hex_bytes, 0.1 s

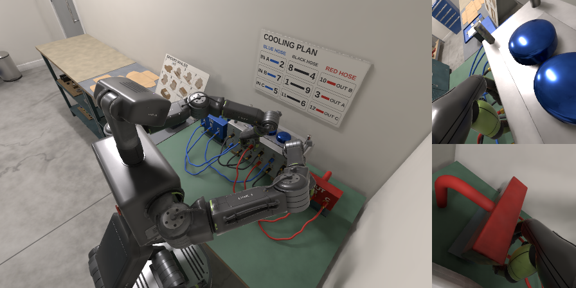R 381 832 577, -8 99 11, 68 13 -72, 32, tips 15 23 125, 24 71 125, 6 70 125, -10 41 63, -22 40 58. L 179 775 773, 11 99 -10, 76 -14 -64, 32, tips 15 -23 124, 24 -71 125, 6 -70 126, -10 -41 63, -22 -39 57. Base. Camera 922, 1 70 71, 100 -2 0

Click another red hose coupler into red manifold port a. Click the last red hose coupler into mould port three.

7E37FA7C480680E7FEAEA80080080080080080080080080080080080C8008008007D68097DC80380F802AEA80080080080080E80180080080080080180E800800800800800800
